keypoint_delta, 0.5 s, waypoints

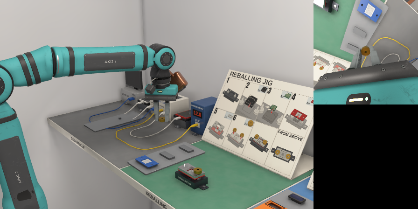R 2 488 1320, 0 100 1, -98 0 22, 24. Camera 632, -1 31 95, 100 4 0

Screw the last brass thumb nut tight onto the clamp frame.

R552528365493500526510501468
